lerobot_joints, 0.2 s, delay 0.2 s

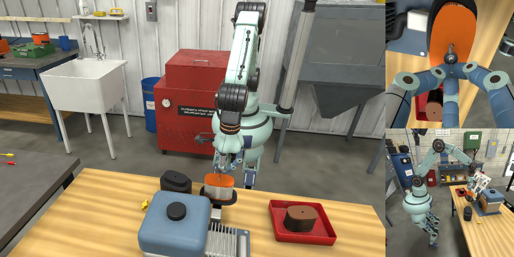R joints -1 26 92 0 55 -168, 518 12 227, -1 0 -100, -98 19 1, 0, tips 0 -6 147, 8 6 147, -5 5 146. Torso joints 287. Base. Camera 1132 89 740, -82 -26 -51, -30 95 1
{"j1.pos": -1.3, "j2.pos": 26.1, "j3.pos": 92.0, "j4.pos": -0.3, "j5.pos": 55.1, "j6.pos": -167.7, "grip.pos": 0, "thumb_x.pos": 0.0, "thumb_y.pos": -5.5, "thumb_z.pos": 146.9, "index_x.pos": 7.7, "index_y.pos": 5.8, "index_z.pos": 146.9, "middle_x.pos": -5.4, "middle_y.pos": 4.8, "middle_z.pos": 145.9, "t1.pos": 287.4, "forward.pos": 0.0, "left.pos": 0.0, "turn_left.pos": 0.0}

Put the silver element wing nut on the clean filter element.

{"j1.pos": -1.3, "j2.pos": 26.9, "j3.pos": 92.6, "j4.pos": -0.3, "j5.pos": 53.7, "j6.pos": -167.6, "grip.pos": 0, "thumb_x.pos": 0.0, "thumb_y.pos": 4.5, "thumb_z.pos": 140.9, "index_x.pos": 0.7, "index_y.pos": -3.2, "index_z.pos": 141.9, "middle_x.pos": 2.6, "middle_y.pos": -1.2, "middle_z.pos": 140.9, "t1.pos": 287.4, "forward.pos": 0.1, "left.pos": 0.0, "turn_left.pos": 0.0}
